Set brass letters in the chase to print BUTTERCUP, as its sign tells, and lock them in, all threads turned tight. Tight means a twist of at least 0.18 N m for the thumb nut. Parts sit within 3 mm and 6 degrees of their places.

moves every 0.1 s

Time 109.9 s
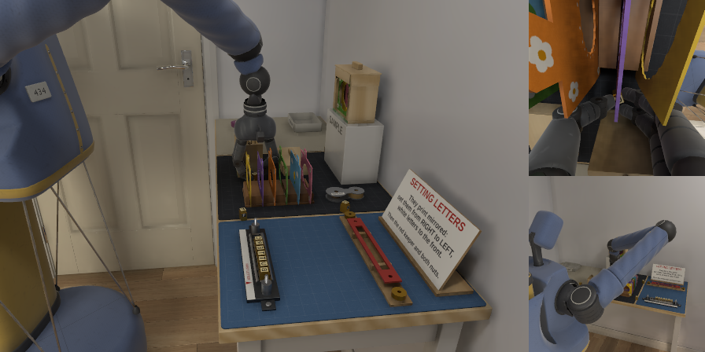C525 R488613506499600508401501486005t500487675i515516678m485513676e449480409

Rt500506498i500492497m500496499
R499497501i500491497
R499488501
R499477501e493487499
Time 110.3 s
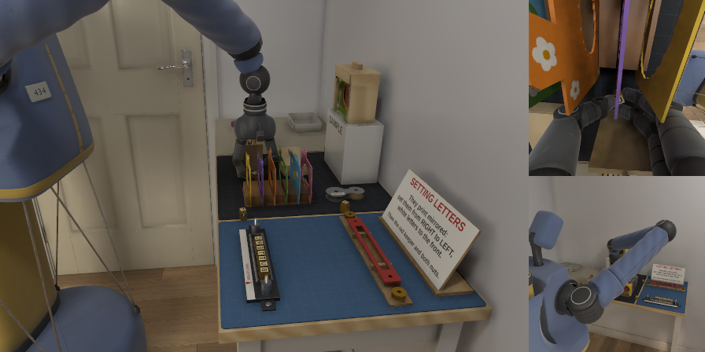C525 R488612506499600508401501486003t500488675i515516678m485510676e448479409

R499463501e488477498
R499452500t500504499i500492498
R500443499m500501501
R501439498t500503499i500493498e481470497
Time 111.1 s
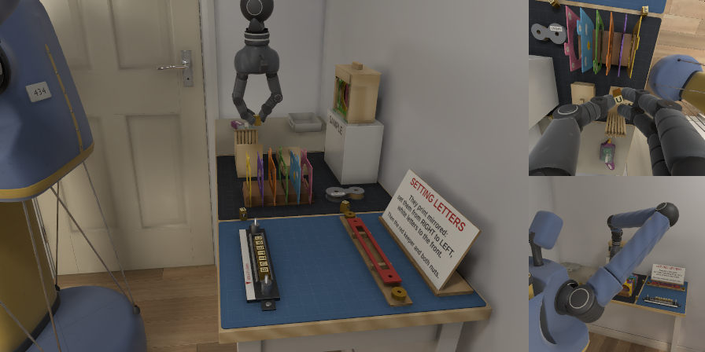C525 R490567501499600508402500481005t500487676i515516678m485512677e431454405

R515463459500489500500t500501500i500496499e478483484
R518480449499488500500t500504499i500495498m500499500e482492481
R520498445499487500500t500505498i500494498m500498499e488501480
R520511446499487500500t500505498e493506480
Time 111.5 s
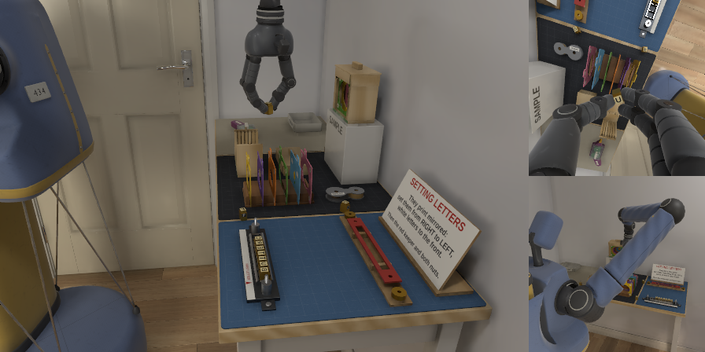C525 R496557484498600508406500467006t500486676i515516678m485513677e422449397

R519524449499487499500t500504499i500495498m500499500e499512481
R517534453499487499500t500503499e503517482
R514542459499488499500m500501500e511532478
R513546463499489499500t500502499i500496498m500501500e514539476
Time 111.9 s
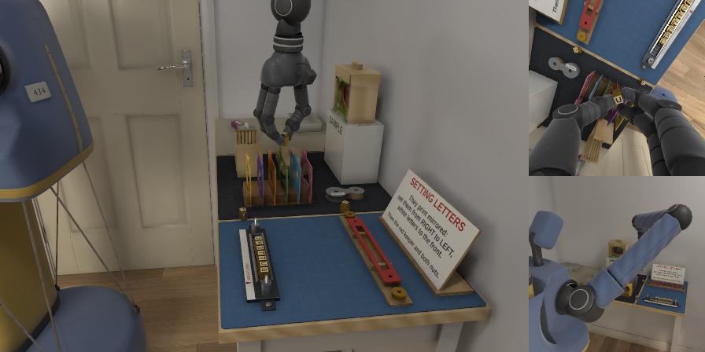C525 R505571460496600508415501447005t500487676i515516678m485512677e423457388

R511551467500491499500t500501500i500496499e513535482
R510551472500493499500i500497499m500502501e512532486
R507550477499496500500i500496499m500501501e515542483
R506547482t500502499e514542484
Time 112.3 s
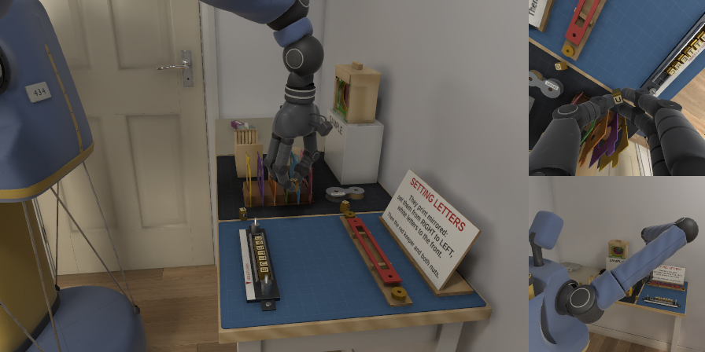C525 R510591448495600507421501439006t500486677i515516678m485513677e428472380

R504541487e511537487
R502531493i500497499e509535488
R500520499t500501500m500501500e507528491
R499512501i500498499e505515497
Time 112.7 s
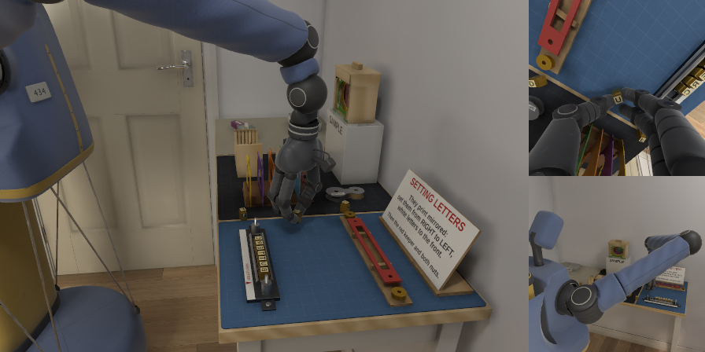C525 R512608443495600507421500438006t500486677i515516678m485514678e432486375

R499505501
R499501501
R499500501
hold
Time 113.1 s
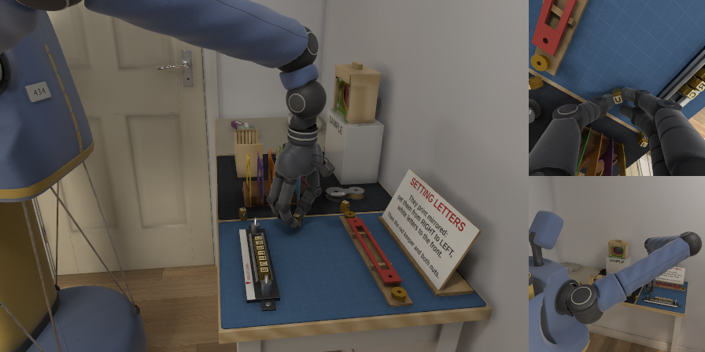C525 R511610443495600507421500438007t500485677i515516678m485514678e433487375

hold
hold
R499500501
R499503501499500500500
R499505501i500498500
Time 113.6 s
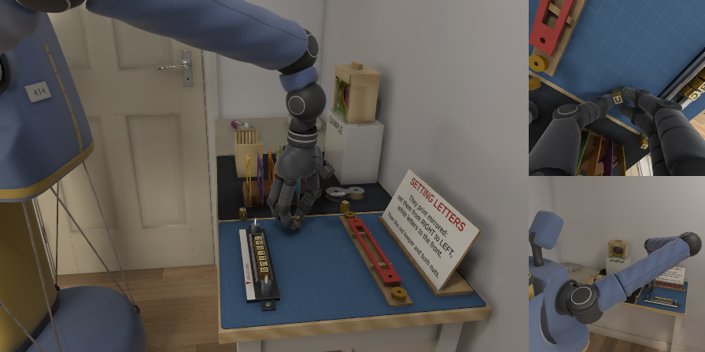C525 R511612443495600506421500438007t500485677i515516678m485514678e433487375

R499504501
R499502501
R499500501
Ri500498499m500501500
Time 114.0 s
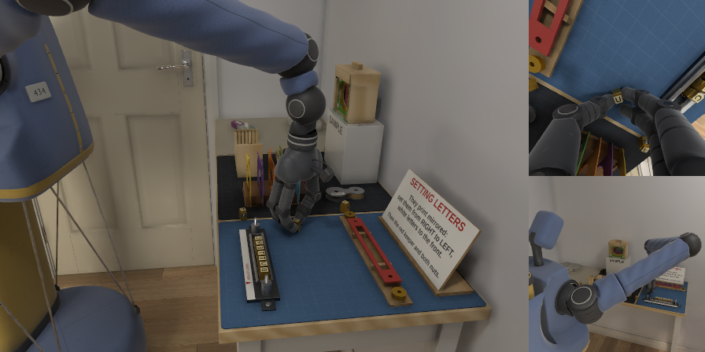C525 R511613443495600506421500438007t500486677i515516679m485514678e434488376

R499499501
hold
hold
hold
Rt500501500i500499500
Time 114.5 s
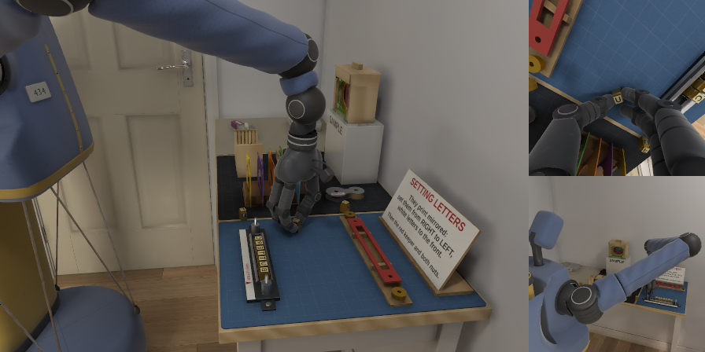C525 R511613443495600506421500438008t500485677i515516678m485515678e434488376

Rt500499500i500501500m500501500
Rt500498500i500502500m500502500
Rt500496500i500504500m500504500
Rt500495500i500505500m500505500
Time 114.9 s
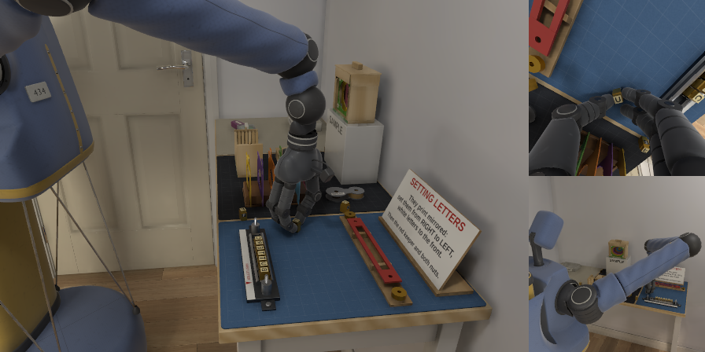C525 R511613443495600506421500438011t500483677i515518678m485517678e434488376

Rt500493500m500505500
Rm500503500
hold
Rt500499499
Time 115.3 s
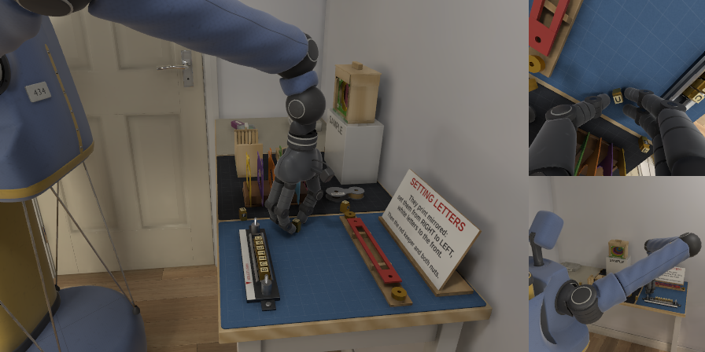C525 R511613443495600506421500438022t500477677i515522679m485521678e434488376

hold
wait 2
R499488501
R499479501500502499500
R499479501500511499500
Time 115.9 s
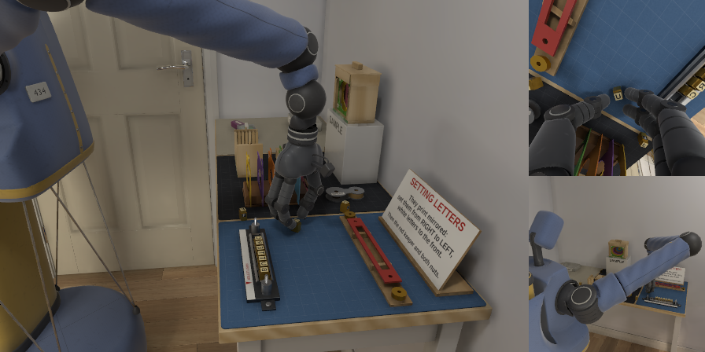C525 R511609443496600506421500439022t500477676i515522679m485521678e432487375

R499486501500522500500t500497500i500503499m500504500
R500490501500530500500e497505494
R500491501500534500500m500503500e496506492
R499491501501536500500e496508491
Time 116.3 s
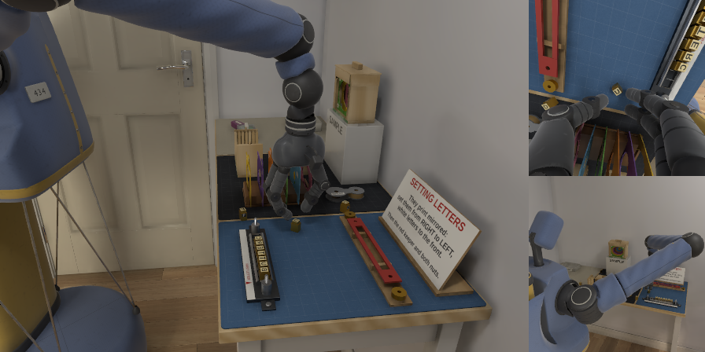C525 R512604443499600507403501476028t500474676i515524678m485525678e430487372

R499492500501536500500
R500493500501536501500
R500493501502536501500
R502495500503535500500
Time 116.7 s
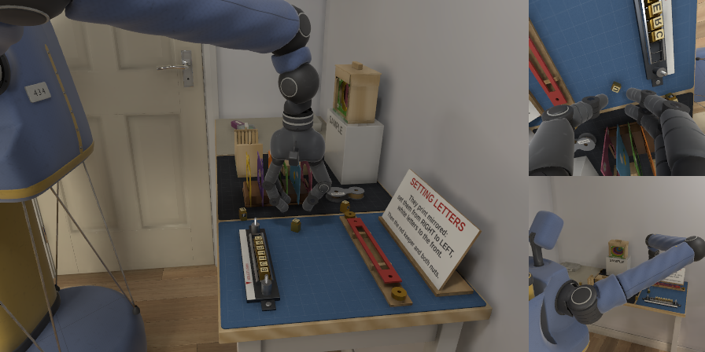C525 R512602443502600509404500529028t500474676i515525678m485525678e428491368

R503497498503535500500e497510492
R503500499503533501500
R502502500503531501500
R501504500502526501500
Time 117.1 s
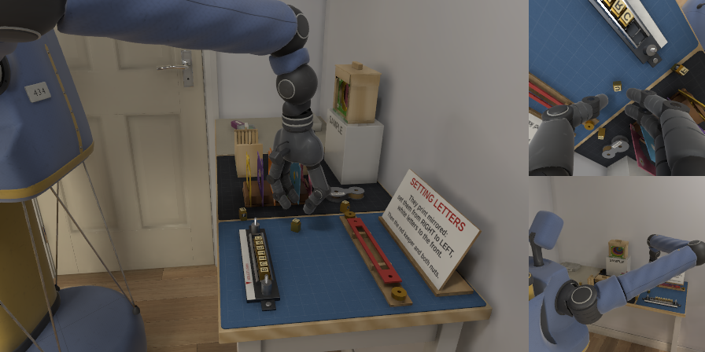C525 R514602442506599511429497571028t500474676i515525678m485525678e427495364

R500503501502519501500
R499503502501513500500
R499501501501508500500
R499500501501504500500
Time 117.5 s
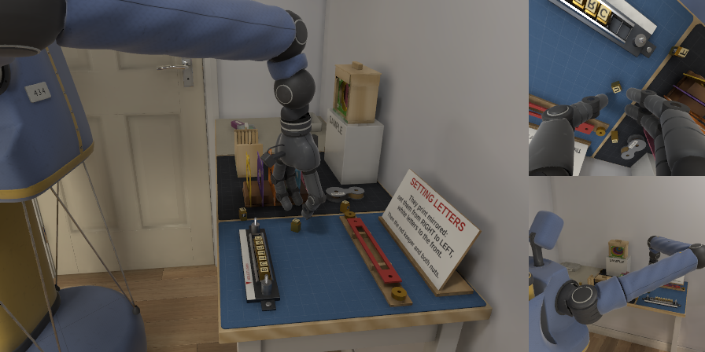C525 R514604442508599511446495584028t500474676i515525678m485525678e427498363

hold
hold
hold
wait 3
R499505500499501500500
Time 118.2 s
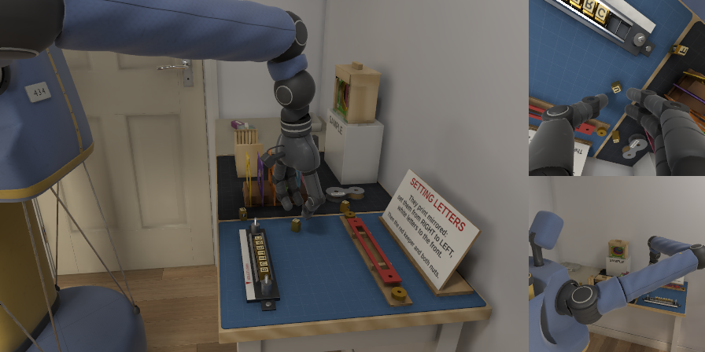C525 R514604442508599512448494585028t500474676i515525678m485525678e426499362

R499512500e503505501
R499516501
R499515501t500502500i500498500m500498500
R499511501i500499500
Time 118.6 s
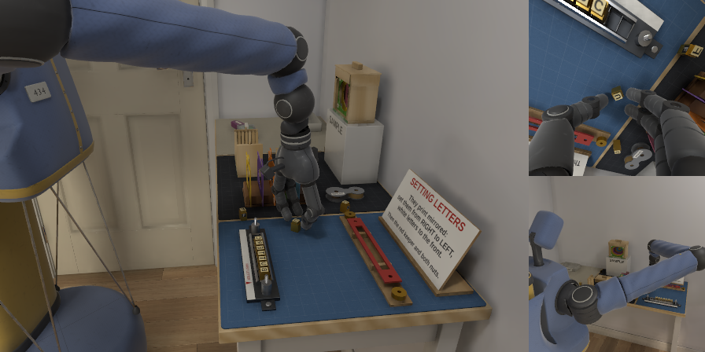C525 R514611442508599511448495585027t500475676i515524678m485524678e428501363

R499506501i500498500
Rt500503499i500498499m500498499
Rt500499500i500501500m500501500
Rt500503500i500497500m500497500
Rt500503501i500491501m500491501
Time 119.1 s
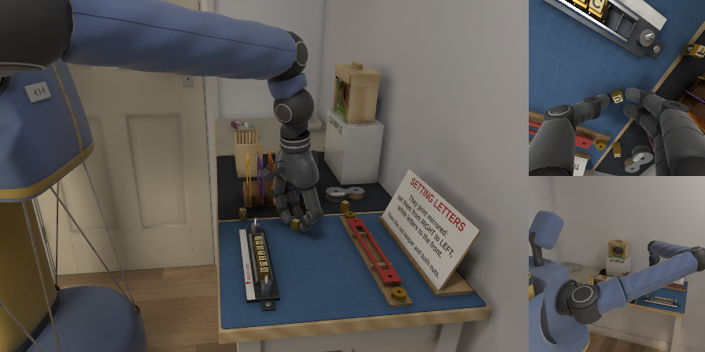C525 R514612442508599511448495585024t500476676i515523677m485523678e428502362

hold
Rt500504500i500496500m500495500
Rt500505500i500497500m500497500
Rt500502499i500498499m500498499
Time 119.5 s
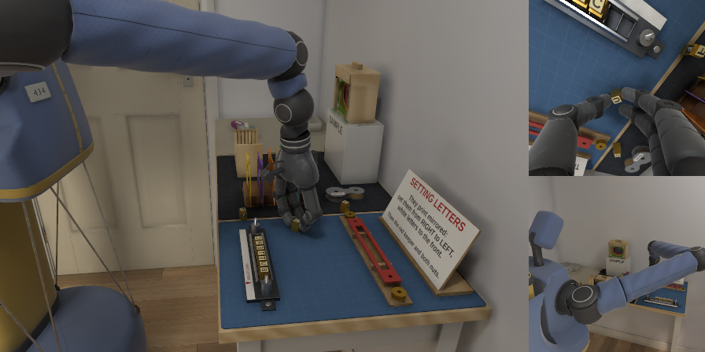C525 R514612442508599511448495585012t500481677i515517678m485515678e428502362

Rt500504498i500494498m500496498
Rt500506497i500491497m500494498
Rt500508497i500491497m500494498
Ri500491497
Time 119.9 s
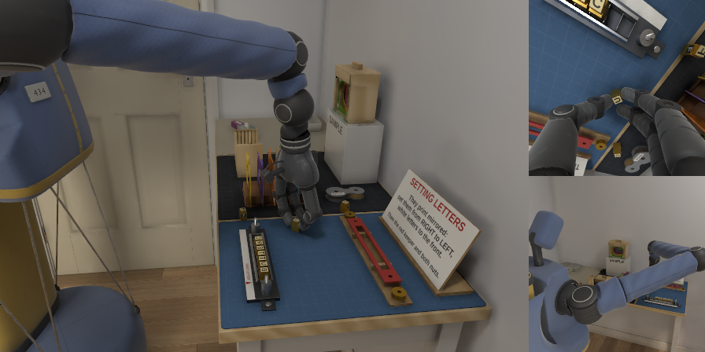C525 R514612442508599511448495585008t500483676i515516678m485510676e428502362

Rm500497499
Ri500490496
hold
R500497501i500489496m500499500
R499490500500499500500
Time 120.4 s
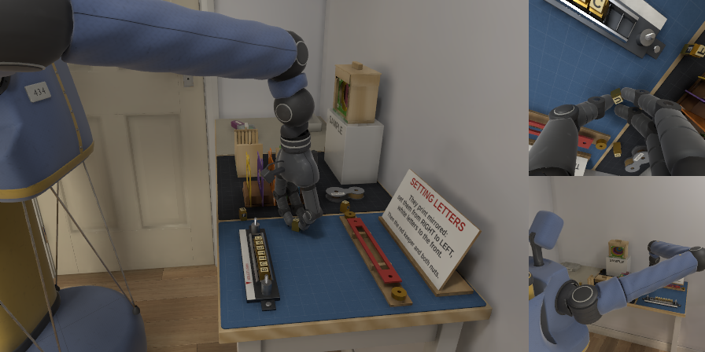C525 R514612442508599511448495585006t500483676i515516678m485507675e428502362

R497481499500497500500
R490472495500490501500
R482470490500481501500e486482493
R474477482500474501500
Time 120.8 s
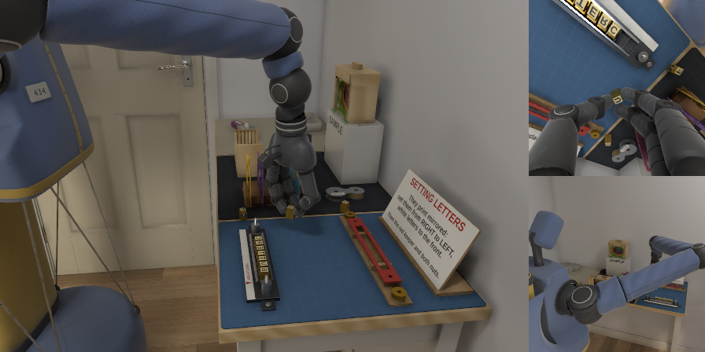C525 R509601438505599512432494573005t500483676i515516678m485506676e423497360

R467488477500471501500
R464497475501472502500
R466502477501475502500
R475509483500482501500
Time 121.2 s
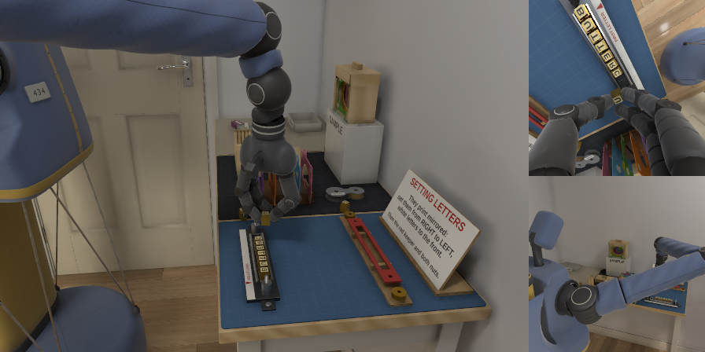C525 R495601428499599514410493542005t500483676i515516678m485506676e413495351

R484514490500489501500
R492513497
R497509500
R499504501
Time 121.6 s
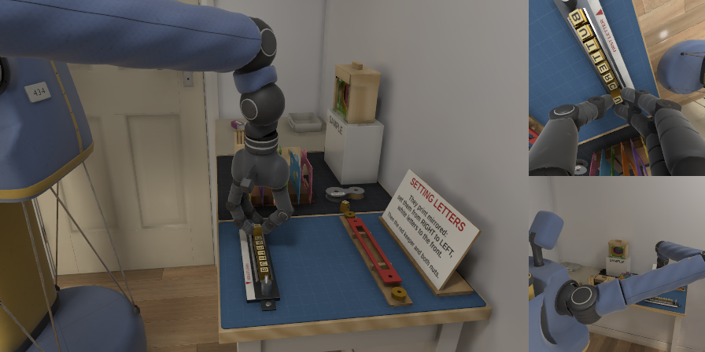C525 R492607426497599515407492536005t500483676i515516678m485506676e411498348

R499501501
hold
hold
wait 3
R500499501500500501500
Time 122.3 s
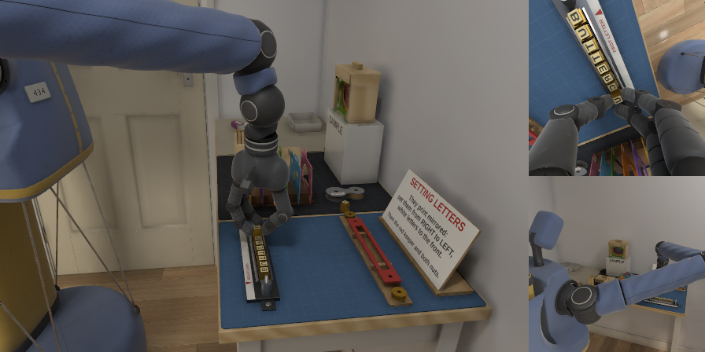C525 R492607426497599514407492536005t500483676i515516678m485506676e411499348

R501500501e504500503
R500503501e503501502
R499504501e502502501
R499504501
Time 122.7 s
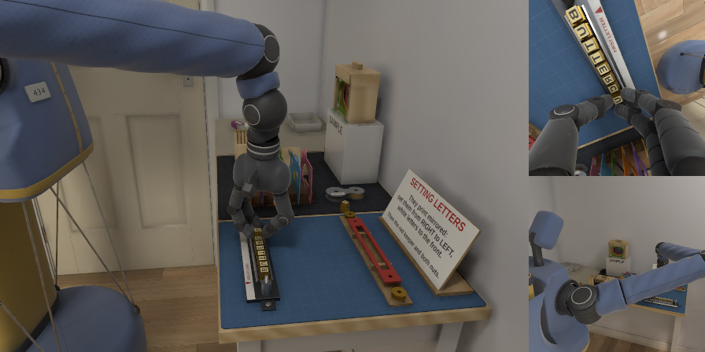C525 R492609426496599514407491536005t500483676i515516678m485506676e412498349

R499503501
hold
R499500501
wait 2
Rt500503499i500494498
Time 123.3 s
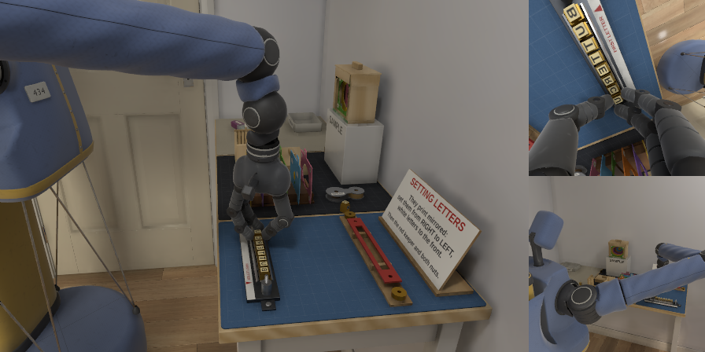C525 R492610426496599515407491536005t500483676i515516678m485506676e412499349

Rt500499500i500499500
Rt500498500i500502500m500502500
Rt500498500i500503500m500503500
Rt500497500i500504500m500505500
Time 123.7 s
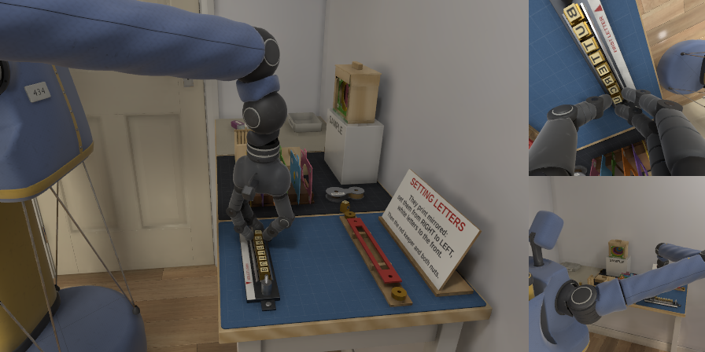C525 R492610426496599515407491536010t500480676i515517678m485508675e412499349

Ri500504500
Rt500499499
Rt500501500m500507501
Rt500500501m500508502
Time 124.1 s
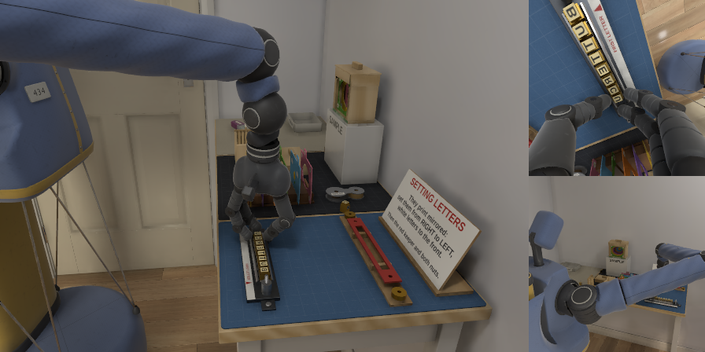C525 R492610426496599515407491536015t500479676i515520678m485512676e412499349

hold
Rm500505502
hold
hold
R499488501t500498500i500501500m500503500
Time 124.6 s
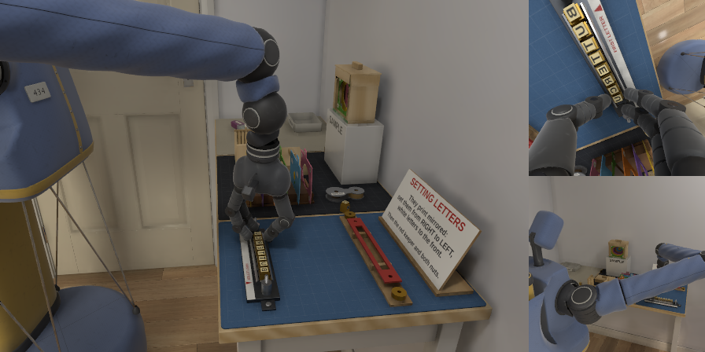C525 R492610426496599515407491536019t500479677i515521678m485519678e412499349

R499477502m500504500
R497466511500499500500m500502500
R493462521499497500500
R490461535499496499500e507478515
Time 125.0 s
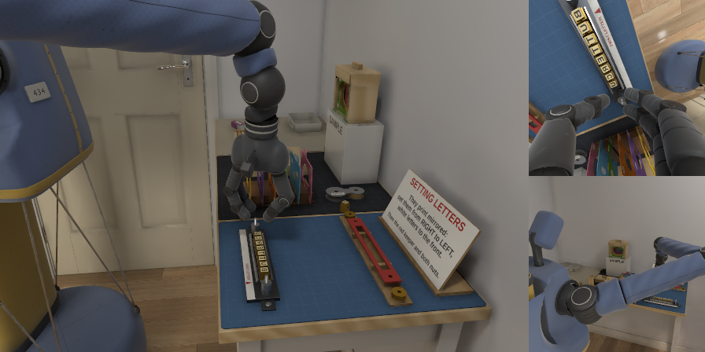C525 R491598430496599514407491535023t500477677i515521678m485522678e411494350

R486463545499495499500e510476519
R484467551499494500500e514478522
R484471554499494500500
R484475555499493499500
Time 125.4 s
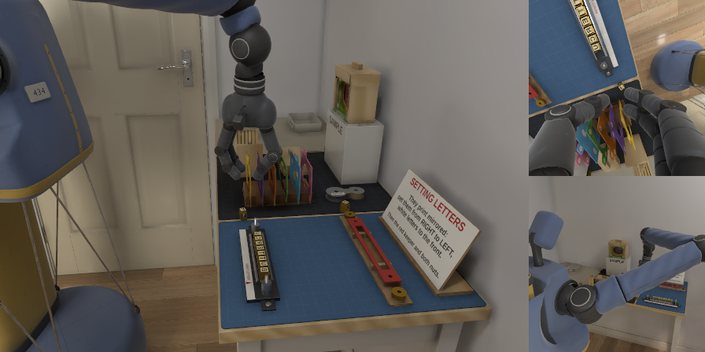C525 R485584450497599512404493527023t500477677i515522678m485522678e417483360

R484477556499493499500e518479530
R485479557499492499500e514466537
R486480558499492499500e514466540
R486482559499492499500e518477540
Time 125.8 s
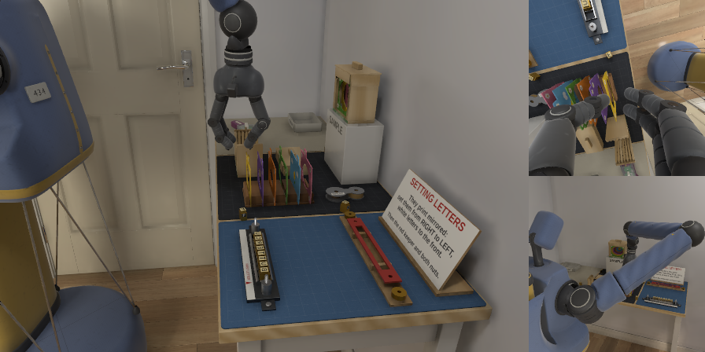C525 R479575474498600509401496516023t500477677i515522678m485522678e423470376

R487486559499492499500e521484541
R490489560499491499500e522487544
R491491560499492499500e522489546
R492494562499492499500e523491550
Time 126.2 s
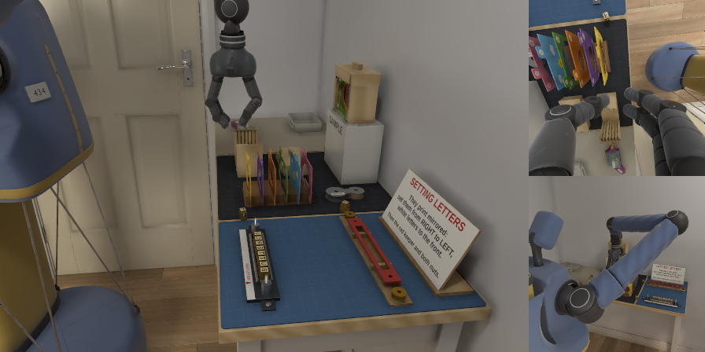C525 R475571496498600507400498506023t500477677i515522678m485522678e433462396

R493497562499491499500e522493552
R495500562499491499500e521496554
R497504561499492499500e519499555
R499507561499492499500e518502557
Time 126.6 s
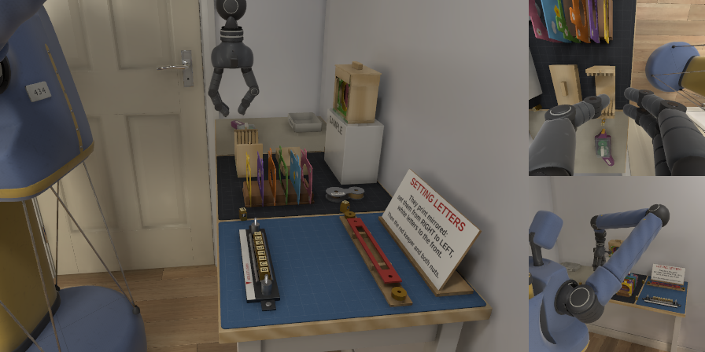C525 R473571526499600504400499492023t500477677i515522678m485522678e441459421

R501511561499492499500e518506558
R505517558499493499500e517510557
R508523555499493499500e516514557
R511529551499494498500e515518554
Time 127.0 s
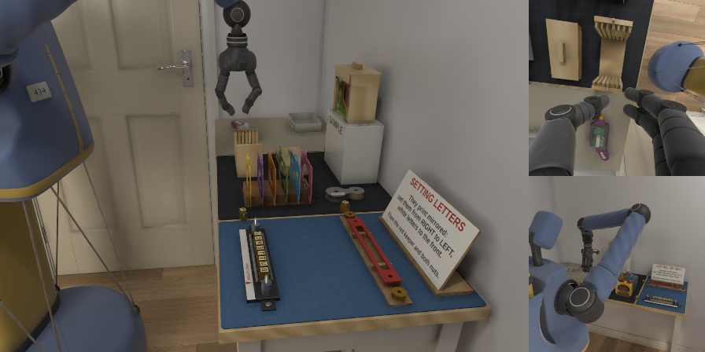C525 R475578550499600501402499481023t500477677i515522678m485522678e448462447

R513534548500494498500e514523551
R513538540500495499500e513526544
R511540531500496499500e512527536
R507535520500497498500
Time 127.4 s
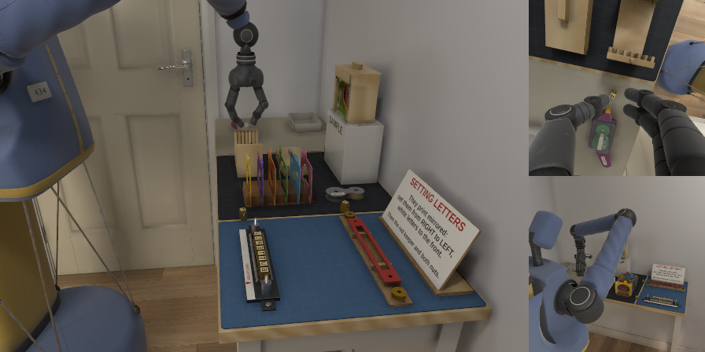C525 R480594568499600500404499473023t500477677i515522678m485522678e453472468

R503529510
R501520503501499499500
R500513500
R500506500
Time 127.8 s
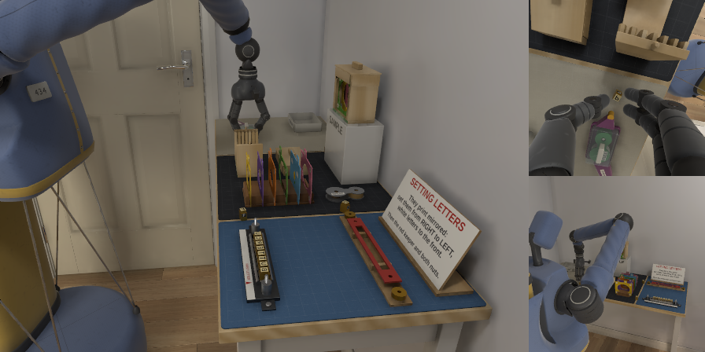C525 R481604571500600500404500471023t500477677i515522678m485522678e456478472

R499502500
R499500500
hold
hold
hold
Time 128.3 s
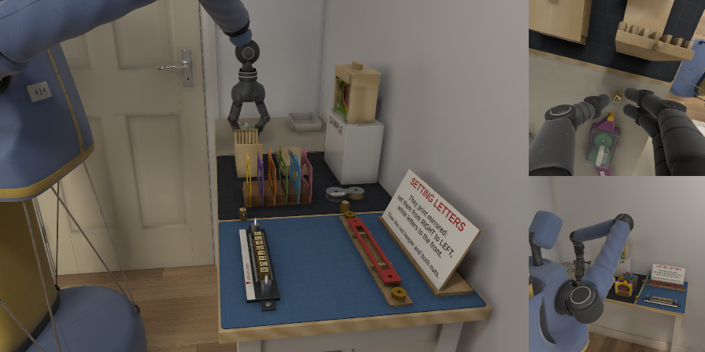C525 R481605571500600500404500471023t500477677i515522678m485522678e456479471

hold
hold
hold
R499500500
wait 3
R499506501499500500500
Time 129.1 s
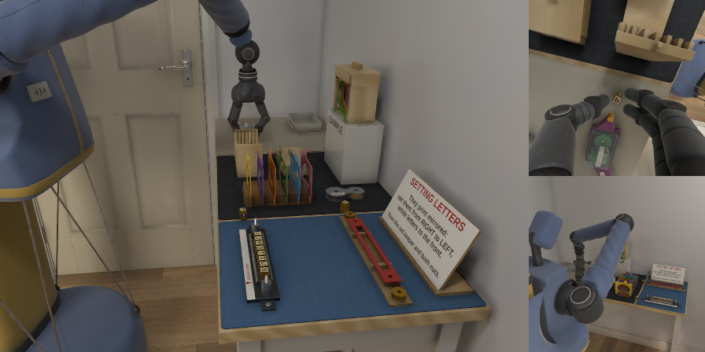C525 R481605570500600500404500471023t500477677i515522678m485522678e456479471

R499512501
R499516501
R500515500
R499511500
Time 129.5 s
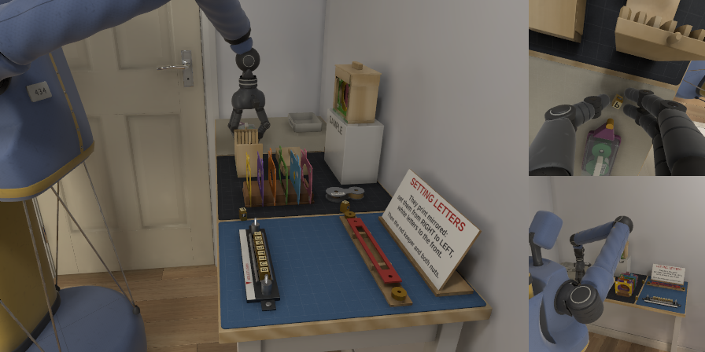C525 R482611571500600499404500471023t500477677i515522678m485522678e458483473

R498506500
R499502501
R499500501
hold
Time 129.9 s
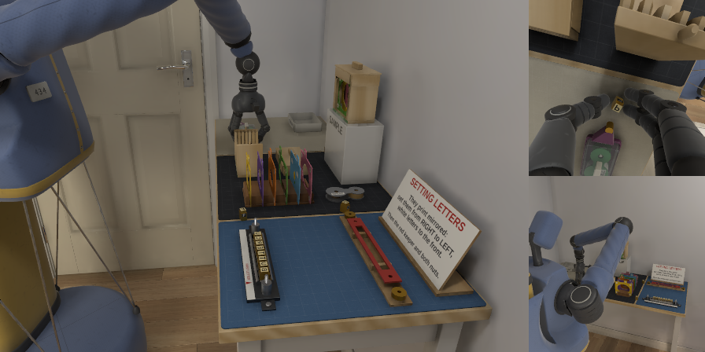C525 R481613571500600499404500471023t500477677i515522678m485522678e458484473

R499499500t500505500i500496500m500496500
Rt500506500i500495500m500495500
Ri500495500m500495500
Rt500505500i500495500m500495500
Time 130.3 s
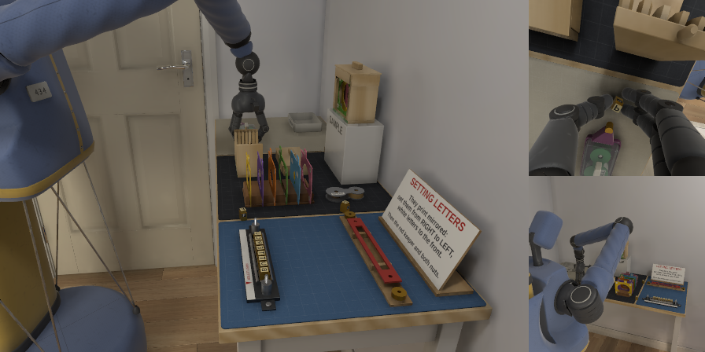C525 R481613571500600499404500471013t500482677i515517678m485517678e458484473

Rt500502499i500499499m500499499
Rt500505498i500496499m500497499
Rt500502500i500499500m500499500
Rt500505498i500496499m500496499
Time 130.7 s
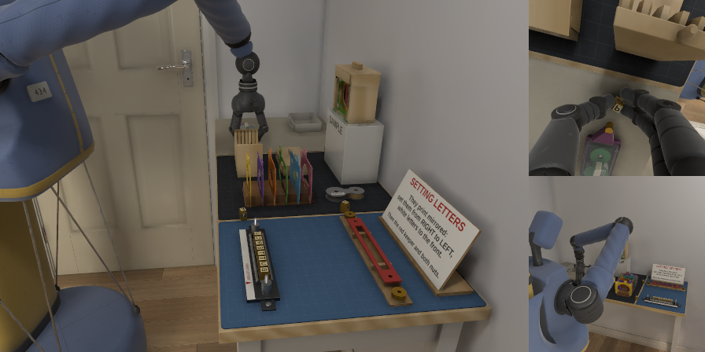C525 R481613571500600499404500471008t500485676i515514678m485516678e458484473

Rt500507497i500495498m500493498
Rt500508497i500494498
Rt500506498m500492498
R499498500m500492497
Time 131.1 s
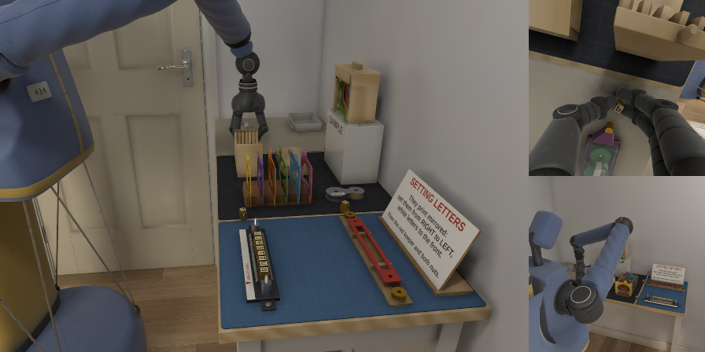C525 R481613571500600499404500471002t500488675i515509676m485516678e458484473

R498491500
R495485499t500503499i500501501m500493498
R484485495500499500500t500502499i500502501m500494498
R474492491500498501500t500502500m500495499e497490489
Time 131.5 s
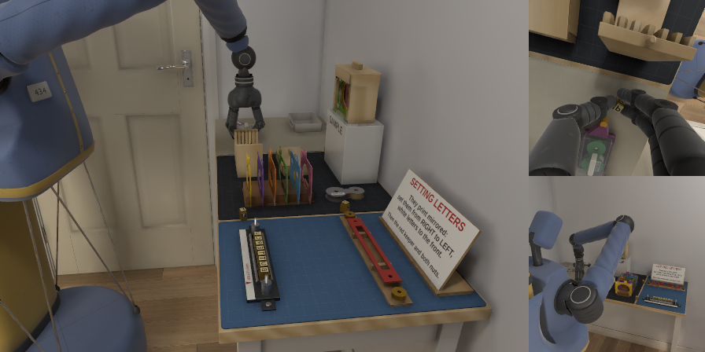C525 R477609569500600500404500470003t500487676i515509676m485516678e457481471

R476502491500497501500t500501500i500502501m500496499e500498492
R484510494499498501500t500501500i500502501
R492513498t500501500i500503501m500497499
R497509500t500500499
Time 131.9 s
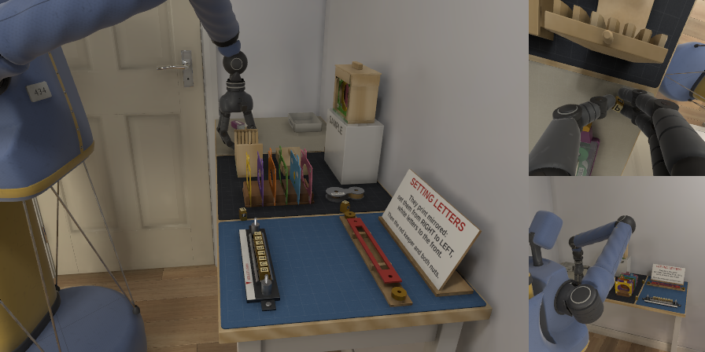C525 R471613567499600499405499468005t500486677i515512677m485516678e457481469

R499504501t500500499m500498499
R499501501t500500499
Rt500502500m500497499
Rt500504499i500498499m500496498
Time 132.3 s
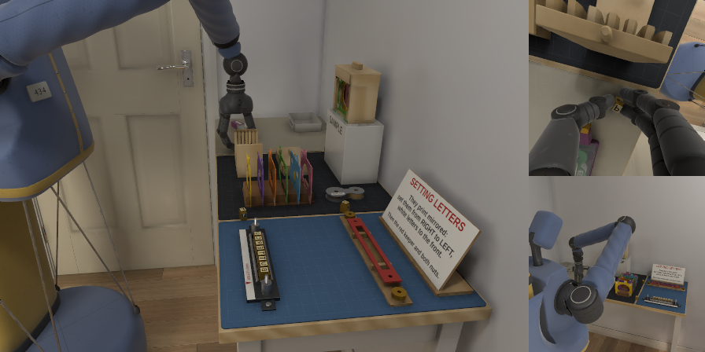C525 R471613567499600499405499468006t500485676i515513678m485515678e458482469

Rt500506498i500497499m500494498
hold
Rt500503499i500499500m500496499
Rt500501500i500501500m500499500
